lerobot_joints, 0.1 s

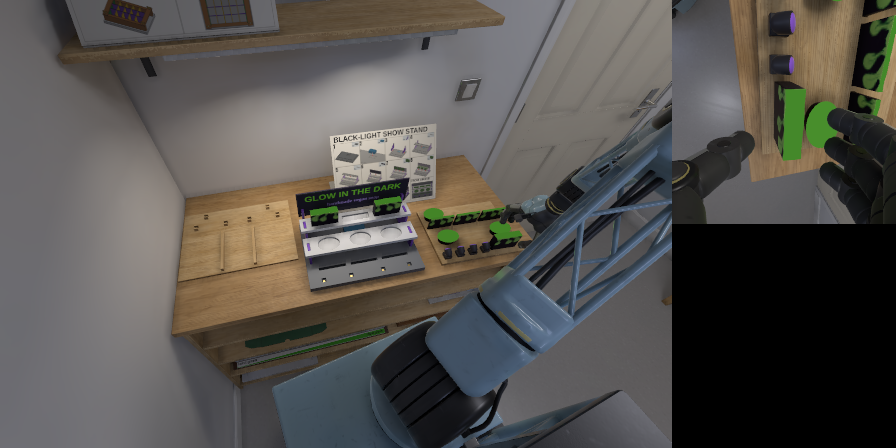R joints 82 44 16 104 2 25 -59, 360 -633 982, 24 -6 -97, 94 -23 25, 69, tips 0 -41 177, 30 50 178, 0 51 178, -30 50 178. Torso joints 633. Base. Camera 11 173 1780, 59 -25 -77, -38 -92 0
{"j1.pos": 81.5, "j2.pos": 43.8, "j3.pos": 16.1, "j4.pos": 104.1, "j5.pos": 2.4, "j6.pos": 25.2, "j7.pos": -58.8, "grip.pos": 45, "thumb_x.pos": 0.0, "thumb_y.pos": -41.2, "thumb_z.pos": 176.8, "index_x.pos": 30.3, "index_y.pos": 49.5, "index_z.pos": 178.3, "middle_x.pos": 0.0, "middle_y.pos": 50.7, "middle_z.pos": 178.2, "ring_x.pos": -30.3, "ring_y.pos": 49.8, "ring_z.pos": 178.4, "t1.pos": 633.4, "forward.pos": 0.0, "left.pos": 0.0, "turn_left.pos": 0.0}

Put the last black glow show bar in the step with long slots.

{"j1.pos": 81.5, "j2.pos": 43.8, "j3.pos": 16.1, "j4.pos": 104.0, "j5.pos": 2.4, "j6.pos": 25.2, "j7.pos": -58.7, "grip.pos": 30, "thumb_x.pos": 0.0, "thumb_y.pos": -16.2, "thumb_z.pos": 174.8, "index_x.pos": 30.3, "index_y.pos": 48.1, "index_z.pos": 178.3, "middle_x.pos": 0.0, "middle_y.pos": 48.9, "middle_z.pos": 178.2, "ring_x.pos": -30.3, "ring_y.pos": 48.4, "ring_z.pos": 178.4, "t1.pos": 633.4, "forward.pos": 0.0, "left.pos": 0.0, "turn_left.pos": 0.0}
